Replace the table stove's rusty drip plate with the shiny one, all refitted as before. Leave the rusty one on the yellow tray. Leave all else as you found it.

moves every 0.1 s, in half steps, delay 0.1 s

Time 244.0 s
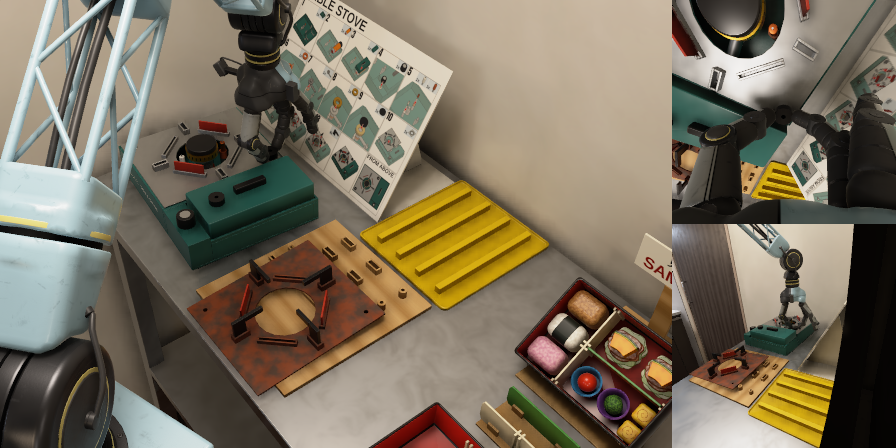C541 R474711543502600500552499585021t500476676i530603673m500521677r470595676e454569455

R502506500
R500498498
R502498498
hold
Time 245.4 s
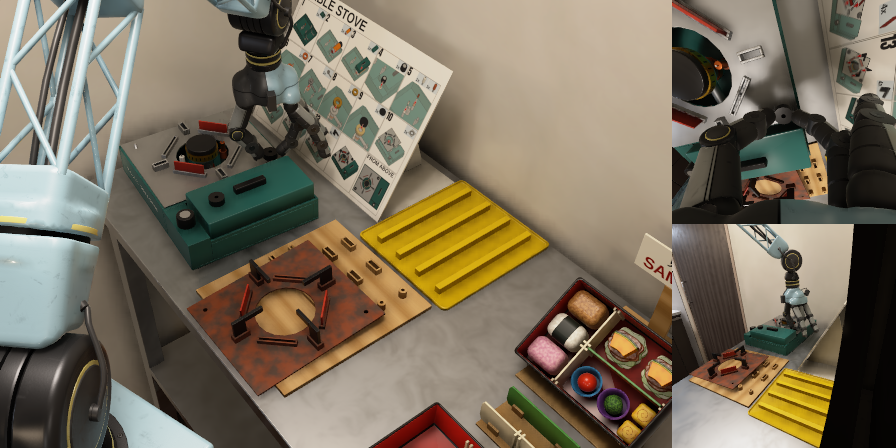C541 R474712543501600500598499520021t500476676i530604673m500521678r470595676e444570457

R500506500500438500500m500501500
R502502498500408500500t500499500i500498501
R500498500500400500500t500499500i500501500m500501500r500504498
R500498500500410500500t500503499i500522484m500497499r500530481
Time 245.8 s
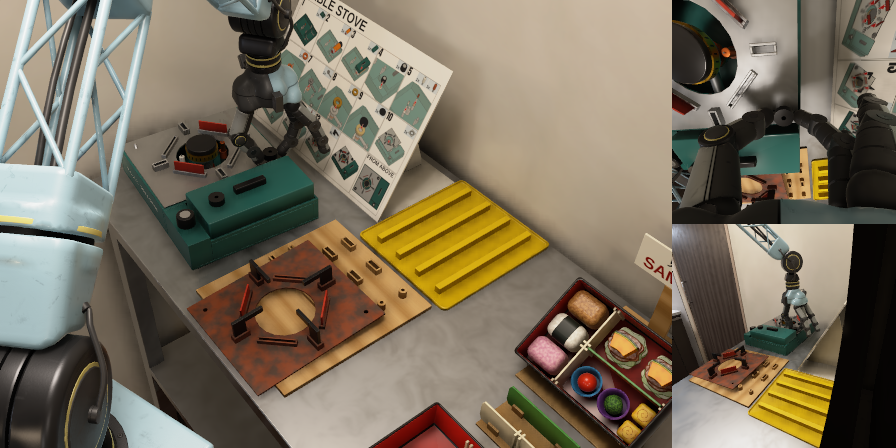C541 R474713543501600500585499552026t500474676i530602674m500523678r470595676e448570457

R500498500500444500500t500506498i500518487m500492497r500525485
R500500500500488500500t500509497i500510493m500487496r500509494
R500500500500542500500t500509497i500497502m500488496r500494504
R500498500500582500500i500492506r500492506
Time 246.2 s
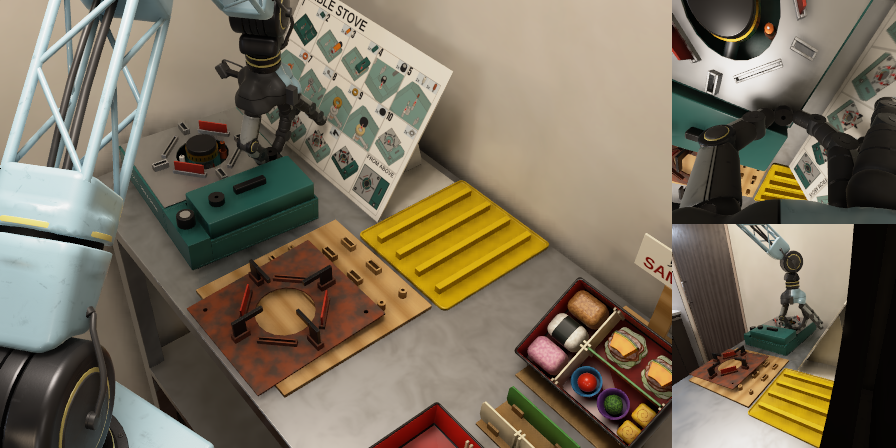C541 R474713543502600500556499583022t500476675i530619662m500521677r470617663e453570456

R500498500500598500500i500492506r500492505
R500498500500598500500t500507498i500494504m500491497
R500498500502570500500t500503499i500501500m500496499r500499500
R500498500502532500500t500499500i500505496m500499500r500505497
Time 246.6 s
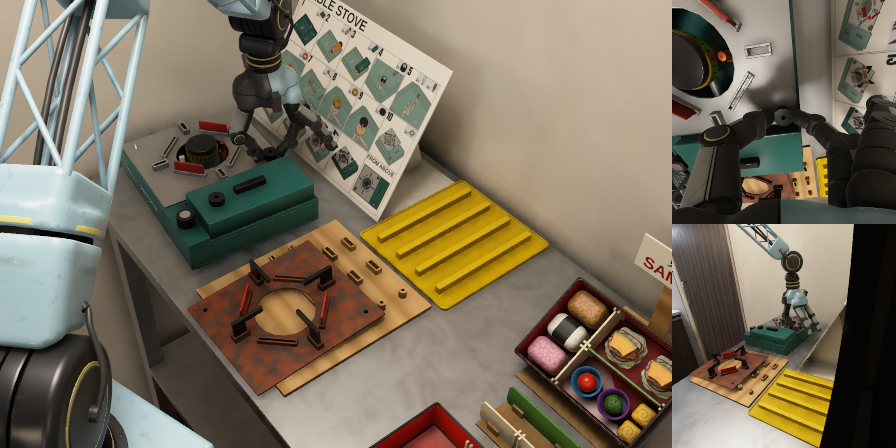C541 R474713543501600499596499530021t500476675i530610668m500520677r470607670e445571458

R500498500500478500500m500501500
R500500500498430500500t500499500r500504498
R500500500498406500500t500499500m500501500
R500500500500400500500t500498500
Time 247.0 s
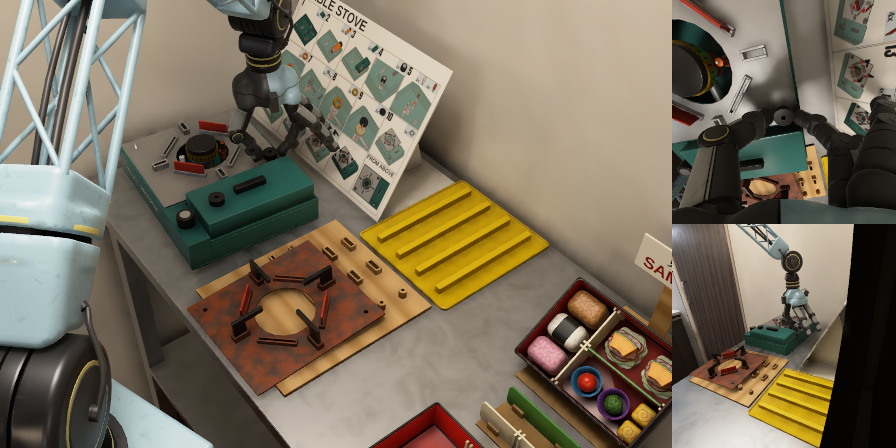C541 R474713543501600499592499539025t500474676i530615665m500522678r470612667e446571457

R500500500500416500500t500502499i500509493m500497499r500511491
R502500498500452500500t500506499i500504497m500491498r500506495
R500500498500500500500t500509498i500496503m500487496r500498501
R500498500500552500500r500492506
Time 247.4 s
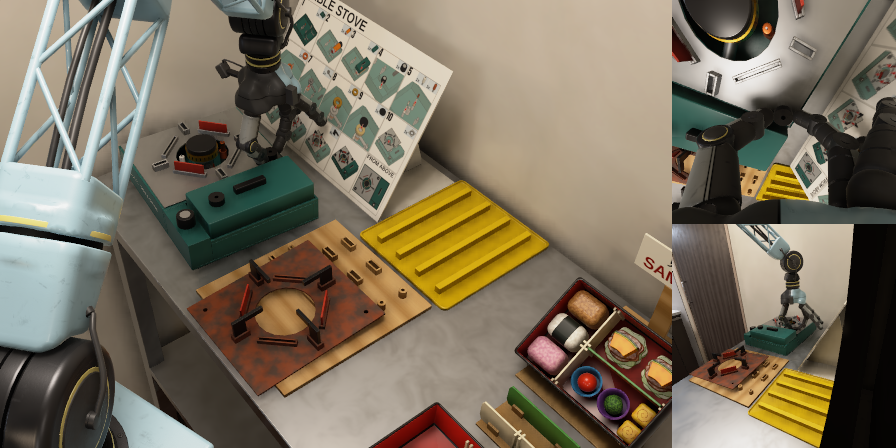C541 R474713543502600500555499584023t500475675i530621661m500521677r470619662e453570456

R500500500500588500500t500508497i500492506m500489496r500492506
R500500500502600500500i500492505m500488496r500492505
R500498500502594500500t500506498i500495503m500491497r500495503
R500498500500562500500t500502499i500501499m500497499r500501499
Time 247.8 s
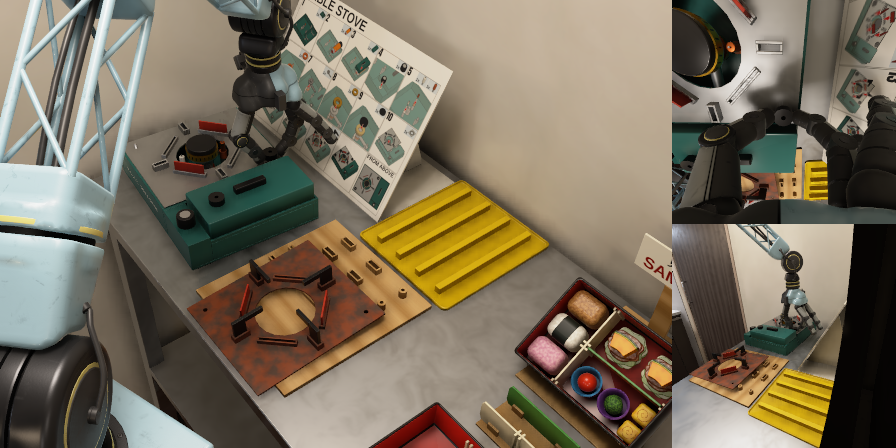C541 R474713543501600500590499543021t500476675i530611668m500520677r470610668e446571457

Rt500499500i500506496m500501500r500505497
R500500500500468500500
R500500500500424500500t500499500i500503498m500501500
R502500500500404500500t500498500
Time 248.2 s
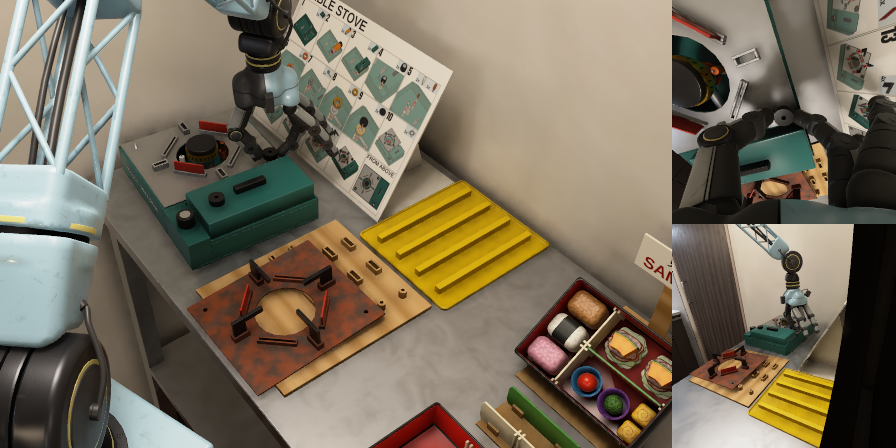C541 R473713543501600500596499526024t500475675i530613666m500522678r470612667e444571458

R500498500500400500500i500506496m500501501r500507495
R500498498500422500500t500503499i500509493m500496499r500511492
R500500498498458500500t500507498i500502498m500491497r500503497
R500500500500510500500t500509498i500495503m500487496r500496503
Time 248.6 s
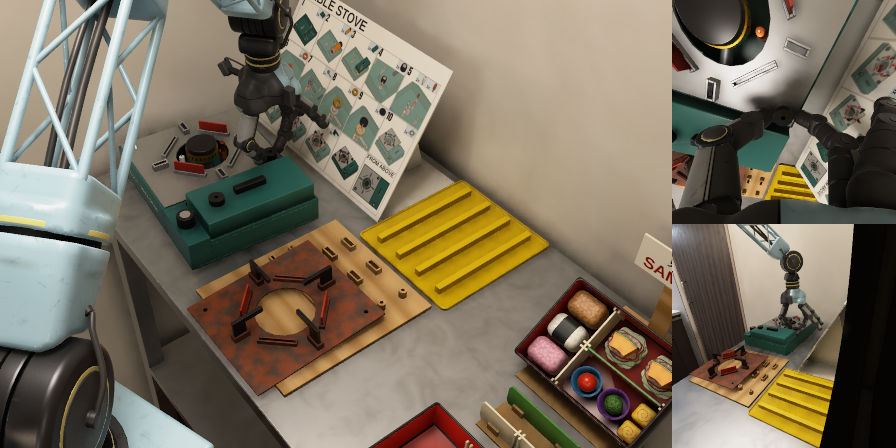C541 R474713543502600500558499581026t500473675i530619662m500523678r470619662e453570456

R500500500500564502500i500492506r500492506
R498500500500592500500i500492506r500496503
R500500500500600500500t500508498i500492505m500489496r500498502
R500500500502588500500t500505499i500496502m500493498
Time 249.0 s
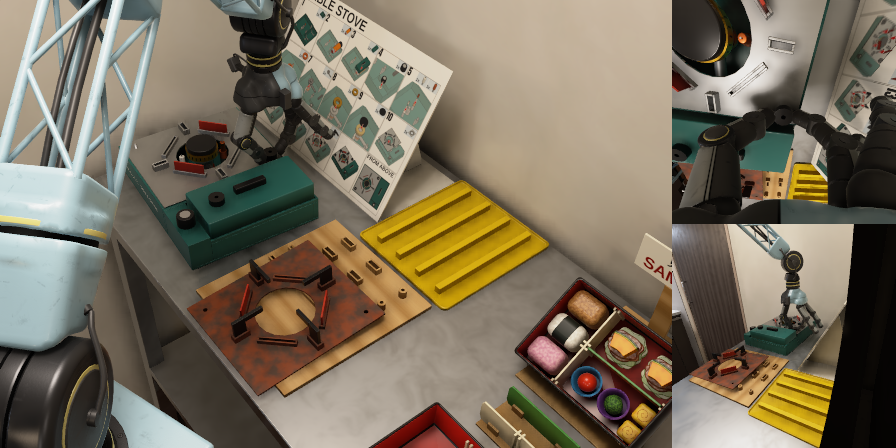C541 R474713543501600499583499556021t500476675i530613666m500520677r470609669e448571457

R500500500502556500500t500501500i500503498m500498500r500502499
R500500502500512498500t500499500i500506496m500501500
R500500500500458498500
R500500500500418500500t500499500m500501500
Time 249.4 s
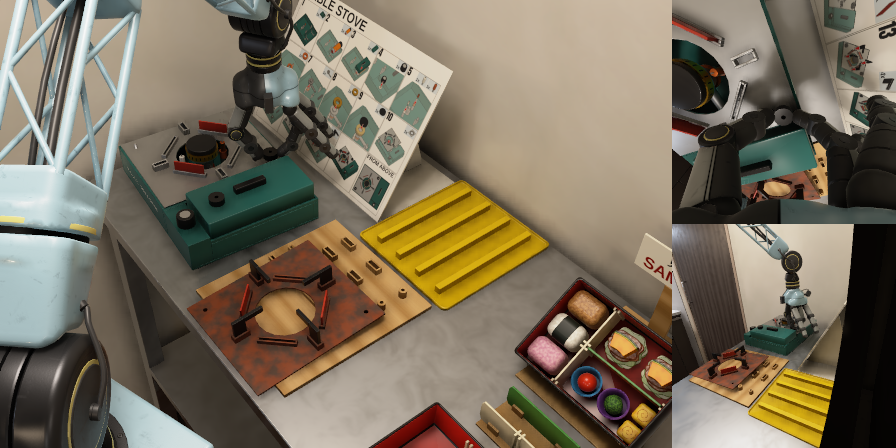C541 R474713543501600500598499518023t500475676i530612667m500521678r470610669e443571458

R502500498498402502500t500498500
R500500500498402500500t500499500i500511492r500511492
R500500500500430500500t500504499i500509494m500494498r500515488
R500498500500466500500t500507498i500499501m500489496r500509493
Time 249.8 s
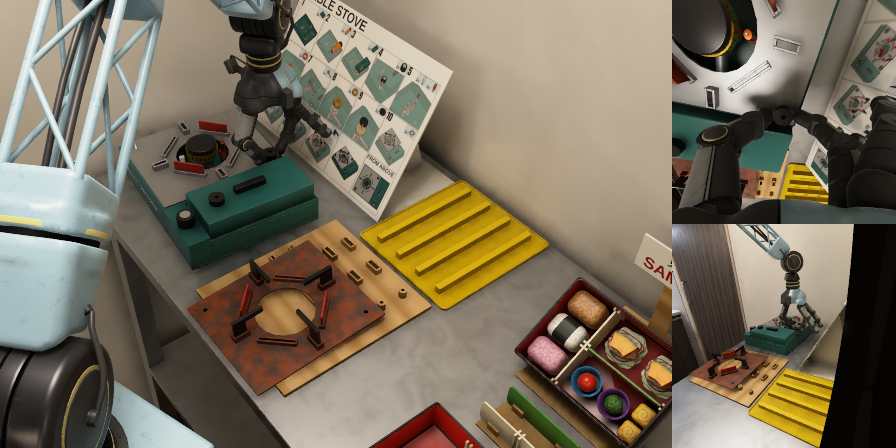C541 R474713543502600500566499575026t500473676i530617663m500523678r470610669e452570456

R500498498500488502500t500509498i500493506m500487496r500499500
Ri500492506r500494505
R500498500500500500500i500492506r500494505
Ri500492505r500497502
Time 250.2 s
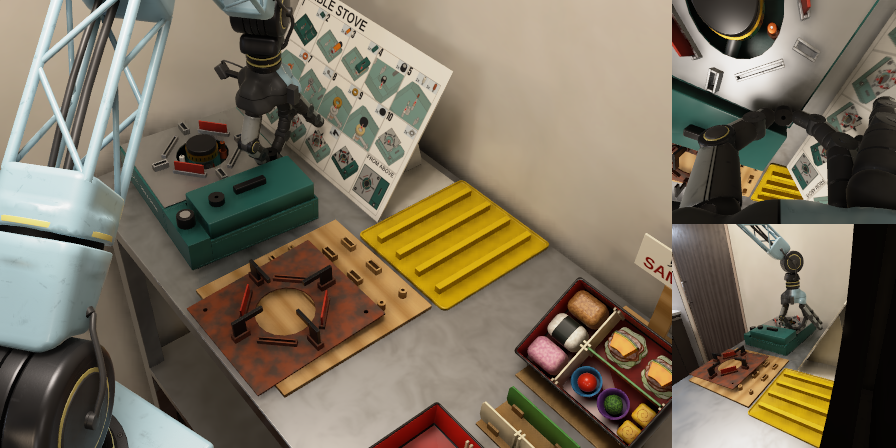C541 R474713543501600500552500585021t500476675i530616665m500520677r470613667e454570456

R500500500500504500500i500492505r500497502
R500500498500534500500i500493505
R500500498500574500500i500492504
R500500500500594500500i500495503r500501499
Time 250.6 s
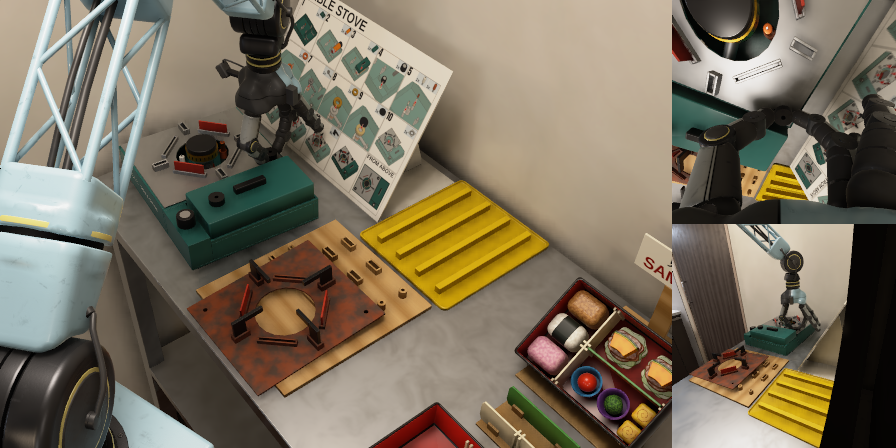C541 R474713543501600500561499579021t500476675i530607671m500520677r470607671e453570456

R500498500502598500500i500499500
R500498500502582498500t500504499i500502499m500493498r500501499
R500500500500550498500t500501500m500499500
R500500500500502500500t500499500m500501500
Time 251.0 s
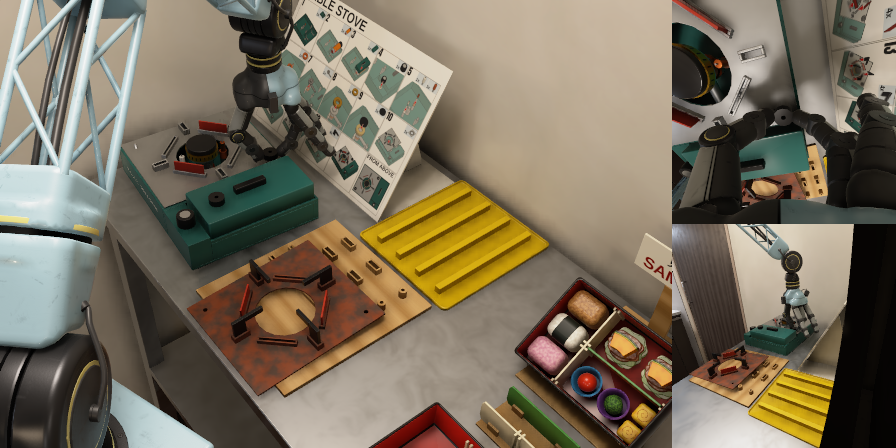C541 R474713543501600500597499523021t500476676i530603673m500520678r470603673e444571458

R500500500500448500500
R500500500500412500500t500499500m500501500r500505497
R500500500498400500500t500499500
R500498498498406500500t500501500i500521484m500498500r500520485
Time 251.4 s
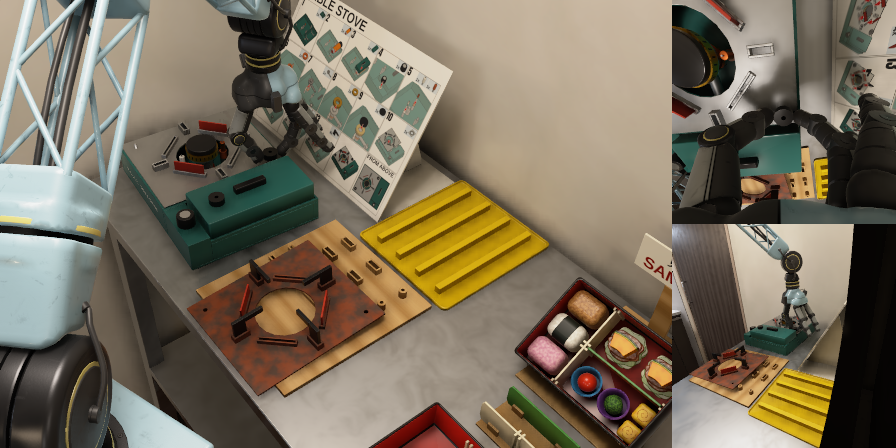C541 R473713543502600500587499549026t500474676i530603673m500523678r470602674e447570457

R502498498500436500500t500505499i500518487m500493498
R500500500500478502500t500508497i500507495m500488496r500510492
R498500500500532502500t500509497i500492506m500487495r500500499
R500500500500578500500i500492506r500496503
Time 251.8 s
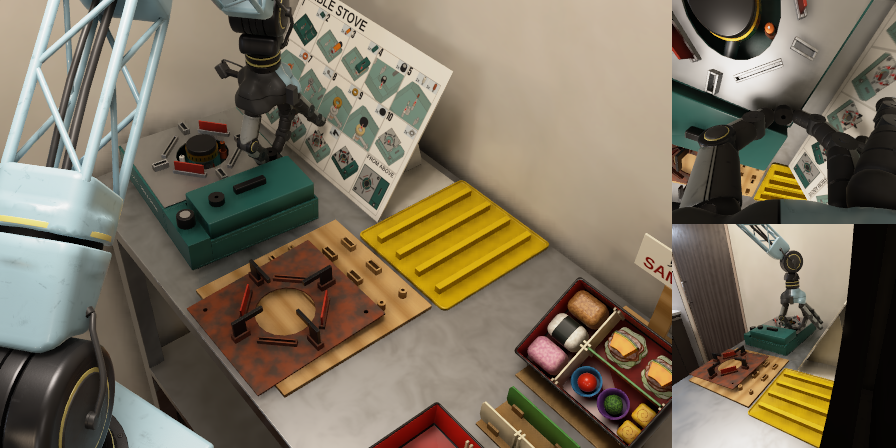C541 R474713543502600500555499584022t500475676i530619662m500521678r470616664e454570456

R500498500500596500500t500508498i500492505m500488496r500496503
R500500500502600500500i500492505r500501500
R500500500502578498500t500503499i500498501m500494498r500501499
R500498500500540498500t500500499i500504498m500501500r500502499
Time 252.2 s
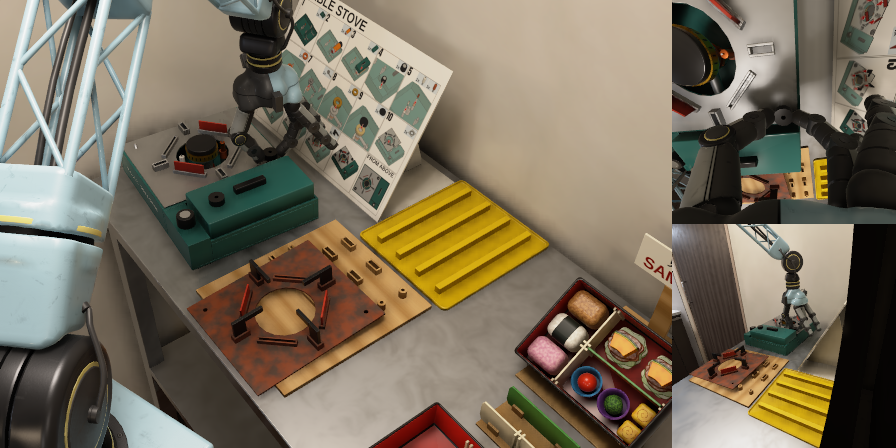C541 R474713543501600500595499533021t500476675i530608669m500520677r470609669e445571457

R500500502500488500500t500499500r500500501
R500500500500438500500t500499500r500498501
R502498498498410500500t500499500i500501499m500500499r500501500
R500498498498400500500t500498500m500501500r500501499
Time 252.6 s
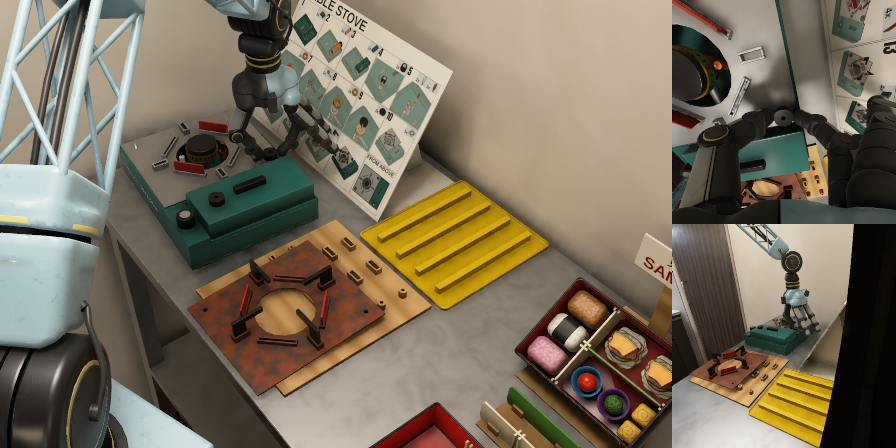C541 R474713543502600500593498536024t500474675i530612667m500522678r470610669e445571457

R500500500500410500500t500501500i500512490m500498500r500517486
R500500500500444502500t500505499i500509493m500492498r500514489
R500500500500488502500t500509498i500499501m500488497r500508494
R500500500500542500500i500492506m500488496r500499501
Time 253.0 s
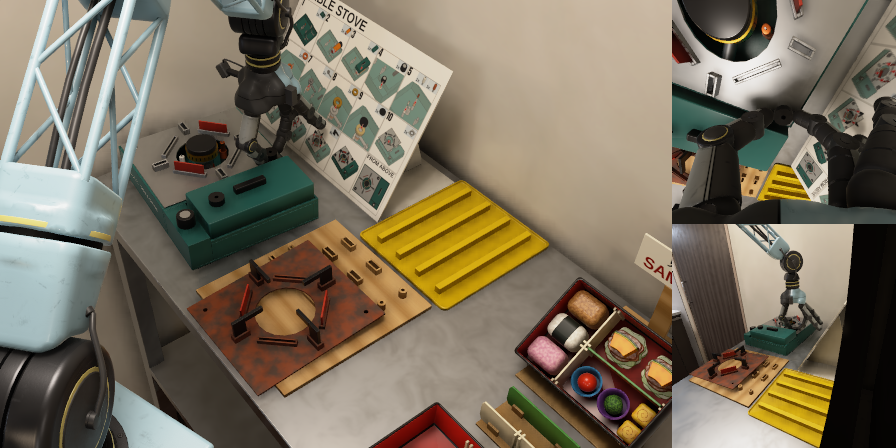C541 R474713543502600500555499583024t500474675i530619661m500521677r470615665e453570456

R500500500500584500500t500508497r500495504
R498500500500598500500i500492505m500489496r500495504
R500500500500598500500t500507498i500494504m500490497
R500498500502570500500t500503500i500499501m500496499r500501500
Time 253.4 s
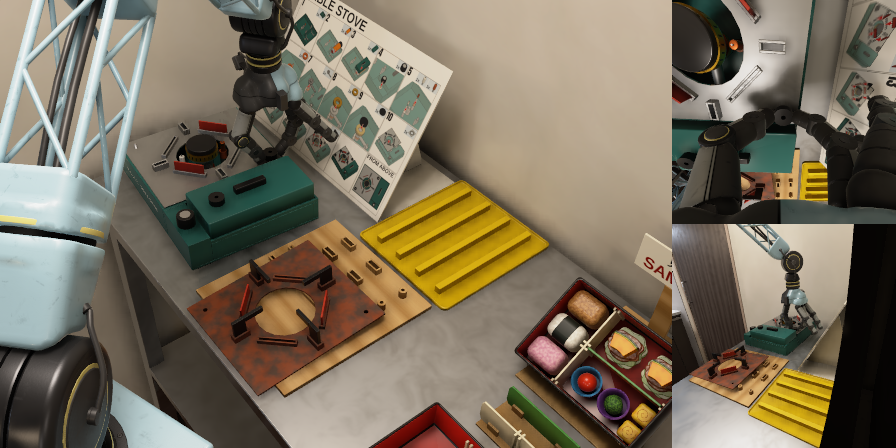C541 R474713543501600499588499547021t500476675i530611667m500520677r470612667e447571457

R500498500500532498500t500499500i500504497m500500501r500504497
R500500500500480498500m500501500
R500500500500430500500t500499500
R502500500500404502500t500499500m500500499
